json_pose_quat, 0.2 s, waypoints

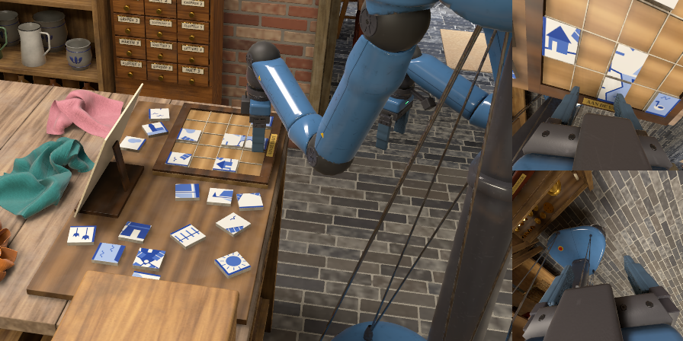R 220 -230 62, 0 0 -100, 0 -100 0, 94. L 470 9 67, 1 0 -100, 56 -83 1, 66. Base. Camera -351 1268 983, 45 -69 -56, -82 -57 5
{"right": {"position": [0.220, -0.230, 0.062], "rotation": [0.000, -1.000, -0.001, 0.000], "gripper": 0.094}, "left": {"position": [0.470, 0.009, 0.067], "rotation": [0.003, 0.956, 0.293, 0.002], "gripper": 0.066}, "base": [0.000, 0.000, 0.000]}

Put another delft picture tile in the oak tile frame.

{"right": {"rotation": [0.000, -1.000, -0.002, 0.001]}, "left": {"position": [0.436, 0.068, 0.066], "rotation": [-0.001, 0.948, 0.318, 0.001]}}
